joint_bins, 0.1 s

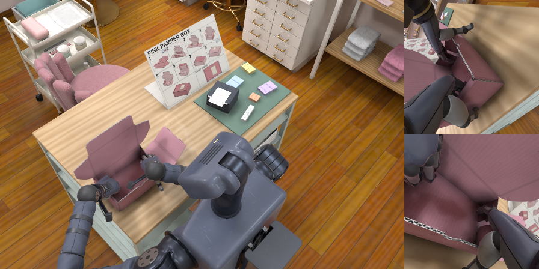R joints 20 6 -43 106 -16 -105 48, 471 -79 863, -11 -17 -98, 96 -26 -6, 96, tips 14 -32 110, 21 124 111, 7 126 111, -15 122 112, -28 118 92. L joints 46 39 -63 97 65 -54 -53, 535 106 865, 38 9 -92, 3 99 10, 16, tips 15 -33 123, 21 -62 124, 4 -64 125, -13 -62 122, -27 -64 109. Torso joints 751. Base. Camera -181 371 2233, 39 -44 -81, -72 -69 3

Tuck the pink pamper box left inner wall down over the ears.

128 128 129 129 129 127 127 255 128 128 128 128 128 128 128 128 128 128 128 128 128 128 128 128 128 128 129 128 128 128 0 128 128 128 128 128 128 128 128 128 128 128 128 128 128 128 128 128 128 128
